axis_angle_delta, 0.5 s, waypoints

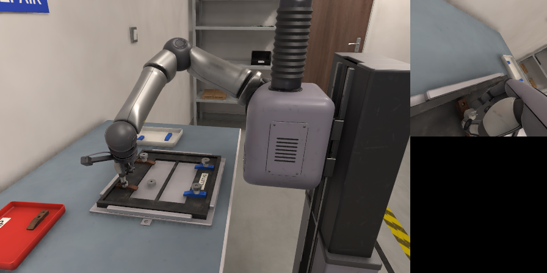R 458 -34 32, 0 0 -100, 41 -91 0, 11, tips 13 23 104, 13 56 105, 6 37 62, -8 34 55. Base. Camera 124 589 458, 15 -91 -40, -99 -16 0

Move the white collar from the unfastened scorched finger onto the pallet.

position: 0.0 0.0 0.0; gripper: 0.1; thumb: -0.1 0.6 0.0; index: 0.0 -0.7 0.0; middle: 0.0 0.0 0.0; ring: 0.0 0.0 0.0
base: 0.0 0.0 0.0
